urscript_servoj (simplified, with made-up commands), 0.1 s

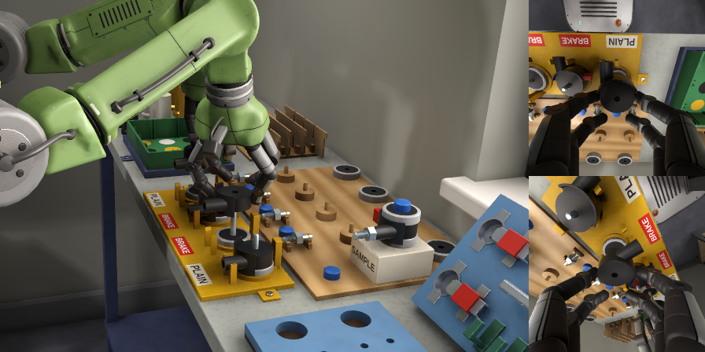R joints -21 -37 47 106 149 122 18, 364 -36 83, 19 28 -94, -82 57 0, 47, tips 18 -32 147, 18 32 146, -18 20 144, -18 -20 144. L joints -16 -38 57 95 125 139 51, 376 120 79, 11 0 -99, 1 100 0, 43, tips 18 29 147, 18 -29 147, -18 -21 145, -18 21 145. Torso joints 717. Base. Camera 60 -878 442, 35 86 -36, 93 -36 5
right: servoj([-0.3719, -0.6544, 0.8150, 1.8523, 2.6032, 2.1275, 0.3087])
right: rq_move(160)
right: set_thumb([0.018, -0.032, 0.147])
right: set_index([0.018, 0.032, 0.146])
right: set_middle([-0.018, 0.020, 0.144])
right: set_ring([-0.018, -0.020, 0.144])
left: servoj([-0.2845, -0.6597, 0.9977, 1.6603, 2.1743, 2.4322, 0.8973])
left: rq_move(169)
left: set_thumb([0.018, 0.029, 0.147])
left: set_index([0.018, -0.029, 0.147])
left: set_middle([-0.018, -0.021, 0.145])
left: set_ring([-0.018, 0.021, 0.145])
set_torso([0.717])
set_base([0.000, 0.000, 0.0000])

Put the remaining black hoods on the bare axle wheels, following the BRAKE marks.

right: servoj([-0.3713, -0.6541, 0.8148, 1.8523, 2.6036, 2.1287, 0.3075])
right: rq_move(189)
right: set_thumb([0.018, -0.023, 0.144])
right: set_index([0.018, 0.021, 0.144])
left: servoj([-0.2845, -0.6596, 0.9989, 1.6588, 2.1732, 2.4337, 0.8961])
left: rq_move(199)
left: set_thumb([0.018, 0.024, 0.146])
left: set_index([0.018, -0.019, 0.144])
left: set_middle([-0.018, -0.020, 0.145])
left: set_ring([-0.018, 0.020, 0.145])
set_base([0.000, 0.000, -0.0002])
